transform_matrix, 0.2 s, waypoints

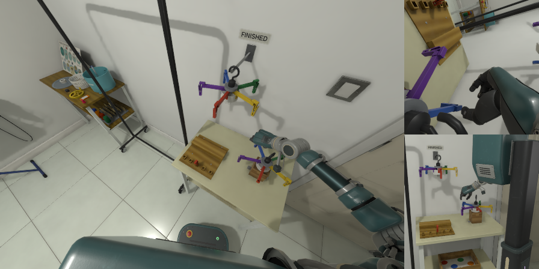R 570 -238 181, 55 -16 -82, 34 94 5, 22, tips 15 21 124, 15 73 126, 6 43 74, -10 40 66, -22 39 59. Base. Camera 127 5 788, 60 8 -80, 13 -99 0
matrix: -0.763 0.335 0.553 0.570 0.300 0.941 -0.156 -0.238 -0.573 0.047 -0.818 0.181; gripper: 0.022; thumb: 0.015 0.021 0.124; index: 0.015 0.073 0.126; middle: 0.006 0.043 0.074; ring: -0.010 0.040 0.066; little: -0.022 0.039 0.059
base: 0.000 0.000 0.000

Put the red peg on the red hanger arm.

matrix: -0.814 0.158 0.558 0.566 0.162 0.986 -0.044 -0.208 -0.557 0.055 -0.828 0.171; thumb: 0.016 0.021 0.124; index: 0.014 0.073 0.125; middle: 0.006 0.044 0.074; ring: -0.010 0.041 0.065; little: -0.021 0.039 0.059
